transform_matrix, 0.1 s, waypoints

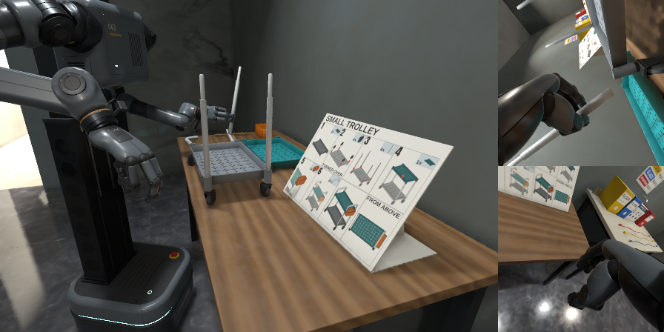R 396 -449 173, -1 0 -100, 97 -26 -1, 50, tips 17 13 123, 27 80 125, 6 80 125, -13 40 66. L 405 308 181, 89 41 -20, -45 85 -28, 10, tips 17 -36 123, 25 -62 124, 6 -62 124, -13 -42 57. Base. Camera 707 -908 413, -17 92 -35, 98 18 0
right matrix: 0.261 0.965 -0.010 0.396 0.965 -0.261 0.000 -0.449 -0.003 -0.010 -1.000 0.173; gripper: 0.050; thumb: 0.017 0.013 0.123; index: 0.027 0.080 0.125; middle: 0.006 0.080 0.125; ring: -0.013 0.040 0.066
left matrix: -0.054 -0.452 0.890 0.405 -0.344 0.845 0.408 0.308 -0.937 -0.284 -0.201 0.181; gripper: 0.010; thumb: 0.017 -0.036 0.123; index: 0.025 -0.062 0.124; middle: 0.006 -0.062 0.124; ring: -0.013 -0.042 0.057
base: 0.000 0.000 0.000

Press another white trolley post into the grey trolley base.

right matrix: 0.261 0.965 -0.010 0.396 0.965 -0.261 0.000 -0.449 -0.003 -0.010 -1.000 0.174; thumb: 0.016 0.013 0.123; index: 0.026 0.080 0.125; ring: -0.013 0.041 0.066
left matrix: -0.031 -0.364 0.931 0.417 -0.231 0.909 0.348 0.286 -0.973 -0.204 -0.113 0.189; gripper: 0.000; thumb: 0.021 -0.067 0.107; index: 0.023 -0.044 0.117; middle: 0.006 -0.046 0.116; ring: -0.013 -0.041 0.057
